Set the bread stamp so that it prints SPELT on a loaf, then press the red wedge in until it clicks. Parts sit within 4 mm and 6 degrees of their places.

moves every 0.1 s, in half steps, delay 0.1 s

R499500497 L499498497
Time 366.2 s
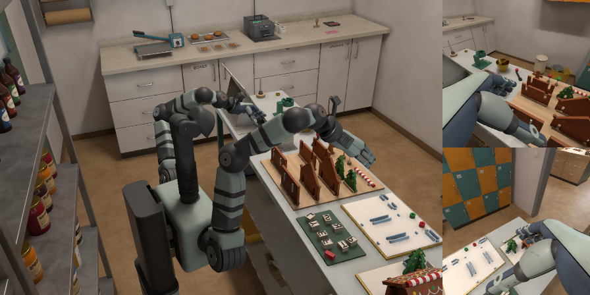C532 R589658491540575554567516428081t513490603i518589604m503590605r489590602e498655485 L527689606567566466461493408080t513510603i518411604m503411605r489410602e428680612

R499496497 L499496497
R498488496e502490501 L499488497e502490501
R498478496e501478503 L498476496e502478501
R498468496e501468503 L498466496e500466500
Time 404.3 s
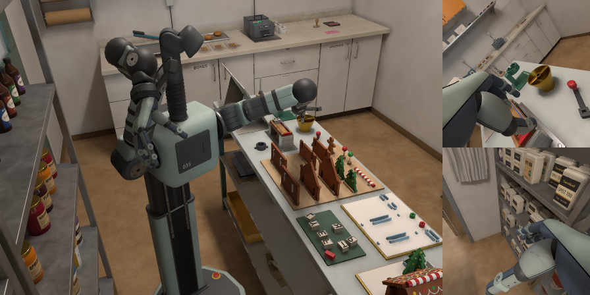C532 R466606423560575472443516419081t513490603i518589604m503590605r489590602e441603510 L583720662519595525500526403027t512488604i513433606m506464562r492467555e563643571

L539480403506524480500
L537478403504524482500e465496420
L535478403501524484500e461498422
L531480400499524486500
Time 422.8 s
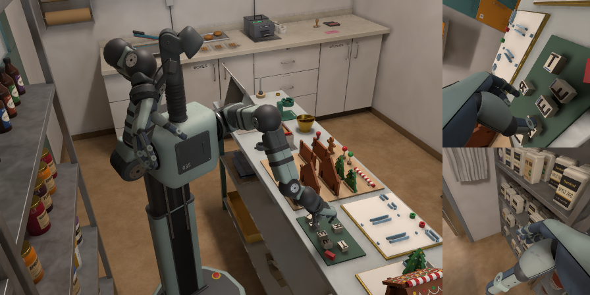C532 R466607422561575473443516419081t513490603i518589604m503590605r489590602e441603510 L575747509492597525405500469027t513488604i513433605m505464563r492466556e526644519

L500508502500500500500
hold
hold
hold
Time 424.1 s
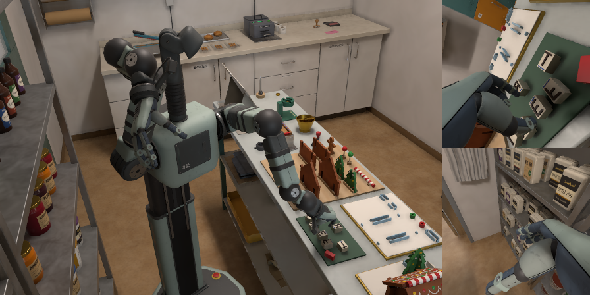C532 R466606422561575472443516419081t513490603i518589604m503590605r489590602e441603510 L575750509492596525405500469027t513488604i513433605m505464563r492466556e527648518

L498526502
L498522504
L498516502
L500508502
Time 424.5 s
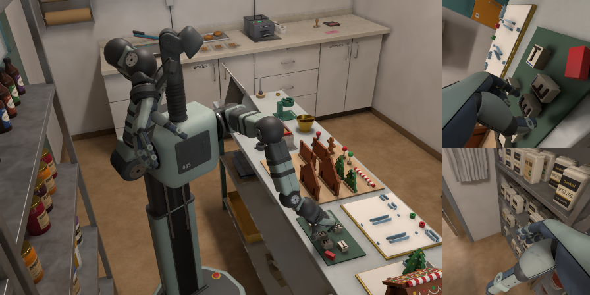C532 R466607422560575472443516419081t513490603i518589604m503590605r489590602e441603510 L575756509492596525405500470027t513488604i513433605m505464563r492466556e527652517

hold
hold
Lt500498500i500502500
Lt500494500i500505500
hold
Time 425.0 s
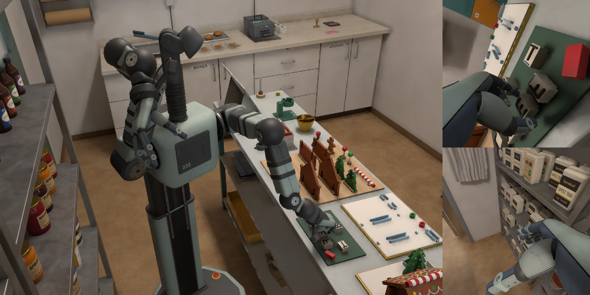C532 R466606422561575472443516419081t513490603i518589604m503590605r489590602e441603510 L575757509492597525405500470025t513487604i513435605m505464563r492466556e528653517

Li500505500
Lt500496500i500505500
Li500505500
Li500503499m500500499
L498500502t501491498i501509498m500500498r500500498
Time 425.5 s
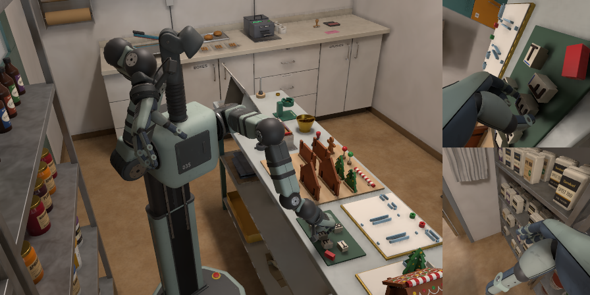C532 R466606422561575472443516419081t513490603i518589604m503590605r489590602e441603510 L575757509492597525405500470019t513483605i513439606m505464563r492466556e528653517

Lt501484496i502515496m500500497
Lt501483496i502516496r500500497
Lt501483496i502517496m500500497
Lm500500497r500500498
Lr500500498
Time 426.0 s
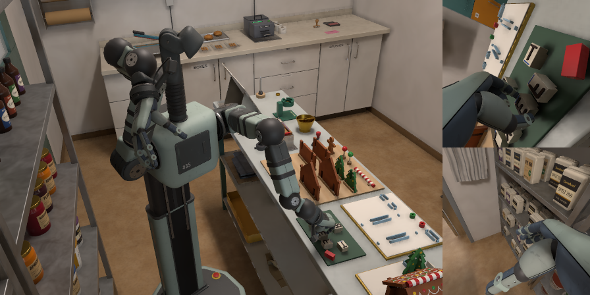C532 R466606422561575472443516419081t513490603i518589604m503590605r489590602e441603510 L575757509492597525405500470017t513481604i513440605m505464559r492466553e528653517

Lm500500497r500500498
hold
L498494502m500500497r500500498
L498470502
